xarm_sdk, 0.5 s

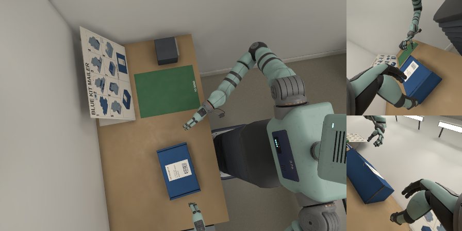R 395 -201 84, 63 34 -70, 61 33 72, 50, tips 13 8 105, 18 70 105, 3 71 105. L 454 181 176, 12 -14 -98, -9 98 -15, 50, tips 13 -8 105, 18 -71 105, 4 -70 105. Base. Camera 516 -93 1209, -5 -15 -99, -98 18 2
right.set_servo_cartesian([395.1, -201.5, 83.9, 134.1, 0.1, 118.4])
right.set_gripper_position(526)
right.move_thumb(12.7, 8.2, 104.7)
right.move_index(17.9, 70.4, 105.3)
right.move_middle(3.2, 70.9, 105.2)
left.set_servo_cartesian([454.5, 181.3, 175.7, -171.1, 6.1, -174.0])
left.set_gripper_position(526)
left.move_thumb(12.8, -8.0, 104.9)
left.move_index(18.0, -70.7, 105.4)
left.move_middle(3.6, -70.3, 105.3)
base.move(0.0, 0.0, 0.0)

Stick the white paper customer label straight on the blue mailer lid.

right.set_servo_cartesian([395.4, -200.7, 83.3, 134.0, 0.2, 118.1])
right.set_gripper_position(524)
right.move_thumb(12.7, 8.0, 104.7)
right.move_index(17.8, 70.9, 105.1)
right.move_middle(3.2, 71.0, 105.2)
left.set_servo_cartesian([455.8, 202.9, 183.0, -170.0, 6.2, -173.9])
left.set_gripper_position(528)
left.move_thumb(12.7, -7.6, 104.7)
left.move_index(18.0, -70.7, 105.5)
left.move_middle(3.6, -70.4, 105.3)
base.move(0.0, -0.1, 0.0)
